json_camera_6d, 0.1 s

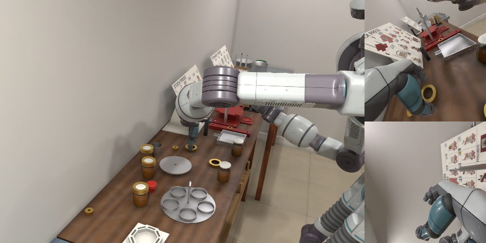R 307 -189 1732, -40 -42 -81, -76 -33 55, 80, tips 21 8 153, 34 109 154, 9 108 154. L 45 104 1687, -7 90 43, -13 42 -90, 70, tips 21 -13 153, 34 -103 154, 9 -103 154. Base. Camera 862, 7 -90 -43
{"right": {"position": [0.307, -0.189, 1.732], "rotation": [0.505, -0.843, 0.187, -0.763, -0.334, 0.554], "gripper": 0.080, "thumb": [0.021, 0.008, 0.153], "index": [0.034, 0.109, 0.154], "middle": [0.009, 0.108, 0.154]}, "left": {"position": [0.045, 0.104, 1.687], "rotation": [0.989, 0.118, -0.084, -0.127, 0.423, -0.897], "gripper": 0.070, "thumb": [0.021, -0.013, 0.153], "index": [0.034, -0.103, 0.154], "middle": [0.009, -0.103, 0.154]}, "base": [0.000, 0.000, 0.000]}

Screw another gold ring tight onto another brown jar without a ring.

{"right": {"position": [0.307, -0.189, 1.732], "rotation": [0.505, -0.843, 0.187, -0.762, -0.334, 0.554], "gripper": 0.080, "thumb": [0.021, 0.008, 0.153], "index": [0.034, 0.109, 0.154], "middle": [0.009, 0.108, 0.154]}, "left": {"position": [0.045, 0.108, 1.690], "rotation": [0.989, 0.118, -0.084, -0.127, 0.424, -0.897], "gripper": 0.070, "thumb": [0.021, -0.012, 0.153], "index": [0.034, -0.104, 0.154], "middle": [0.009, -0.103, 0.154]}, "base": [0.000, 0.000, 0.000]}
